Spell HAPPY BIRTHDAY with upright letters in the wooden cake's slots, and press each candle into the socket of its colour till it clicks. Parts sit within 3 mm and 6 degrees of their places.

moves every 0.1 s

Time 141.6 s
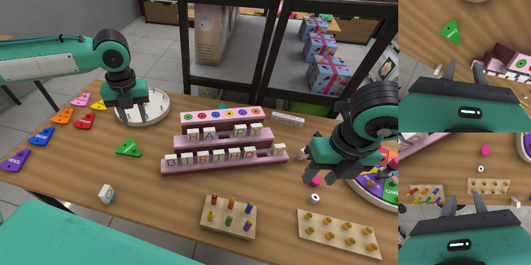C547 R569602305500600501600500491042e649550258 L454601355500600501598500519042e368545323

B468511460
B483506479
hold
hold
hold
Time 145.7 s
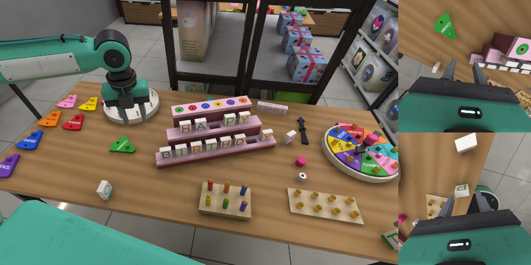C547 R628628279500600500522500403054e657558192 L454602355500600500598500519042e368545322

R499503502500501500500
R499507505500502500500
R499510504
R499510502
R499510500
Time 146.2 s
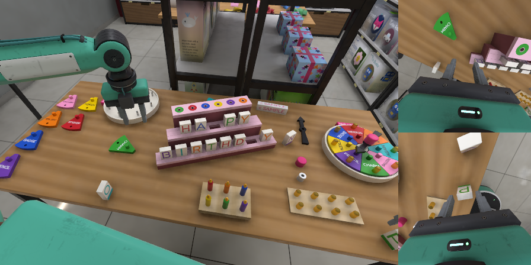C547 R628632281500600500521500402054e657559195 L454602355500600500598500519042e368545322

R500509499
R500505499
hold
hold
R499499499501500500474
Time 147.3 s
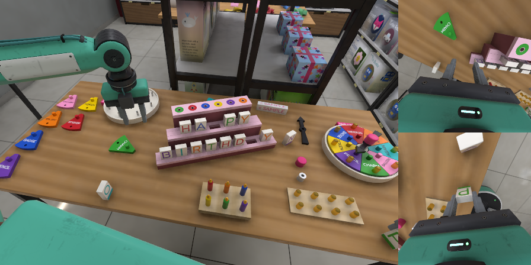C547 R628633281500600500521500402037e657559195 L454602355500600500598500519042e368545322

R489463508500493500500e502494511
R480457514500487500500e504493522
R473460520500485500500e504494533
R467465524499484500500e504496543
R463470527500484500500e501494550
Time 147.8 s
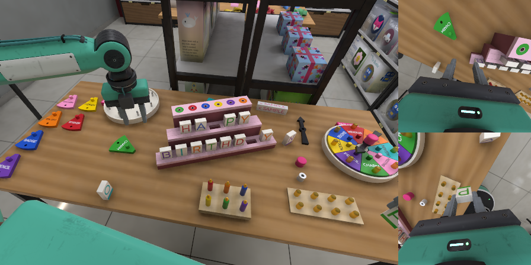C547 R619615288500600500538500408037e659556207 L454602355500600500598500519042e368545322

R461474528500484500500e499492552
R460477529500484500500e496491555
R459480530500485500500e492492557
R459482530500485501500e488492556
R458484530500484501500e485492555
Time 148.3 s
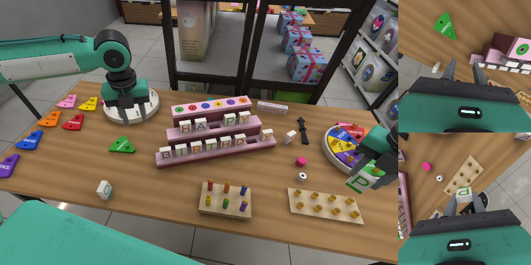C547 R596601306500600500566500425037e656551237 L454602355500600500598500519042e368545322

R458485530501484500500e481490554
R458487530501484500500
R457488531500484500500
R458489531500484500500
R458491531501485500500
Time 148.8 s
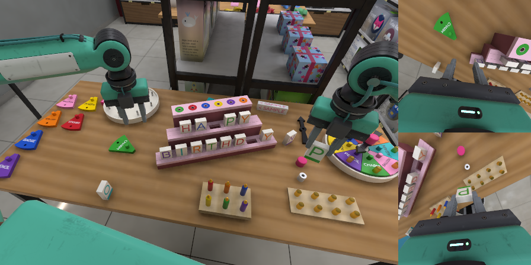C547 R573594324501600499586499448037e644547265 L454602355500600500598500519042e368545321

R457492531501485501500
R457494531501484501500
R458496530500484500500e462494539
R457497530500484500500
R457498531501484500500
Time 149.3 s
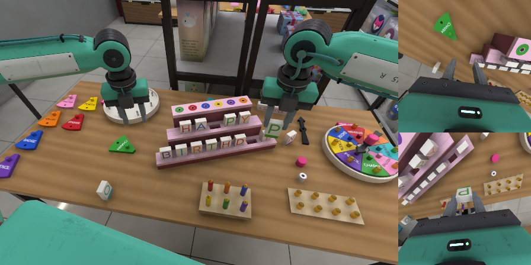C547 R550592342500600499597500476037e625544288 L454602355500600500598500519042e368545321

R458500531501485500500
R458502531501485501500
R458505531501484501500
R459509531501484500500
R461515529501485500500
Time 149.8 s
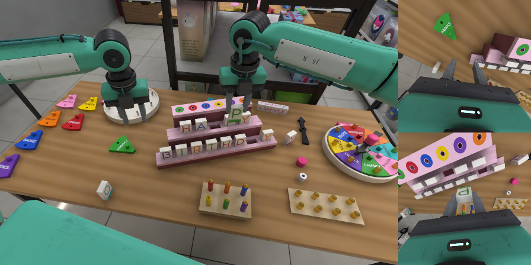C547 R529593358500600499600500502037e601546304 L455602355500600500598500519042e368545321

R465520526501486500500
R477524518501491500500
R488525509
R497521503
R500514500
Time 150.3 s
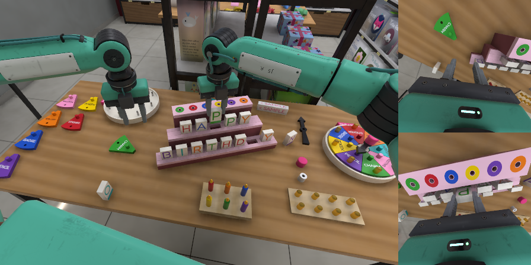C547 R515606369500600500598500519037e587552309 L455602355500600500598500519042e368544321

R501509498
R501505498
hold
hold
R501499499
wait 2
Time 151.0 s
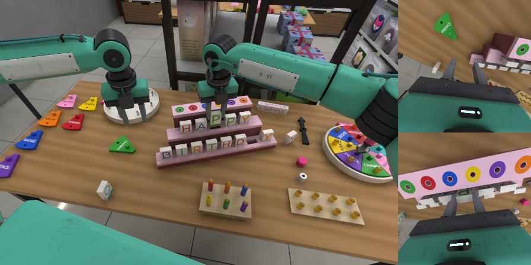C547 R515609369500600500598500519037e587554309 L455602355500600500598500519042e368545321

hold
R501499498
R502499498
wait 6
R501500498
R501501498500499501500
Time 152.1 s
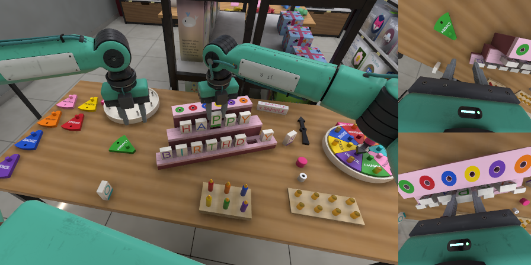C547 R516610369500600500598500519037e588554309 L455602355500600500598500519042e368545321

R501503498
R501504498500500500500
R501506499
R500508499
R500508498
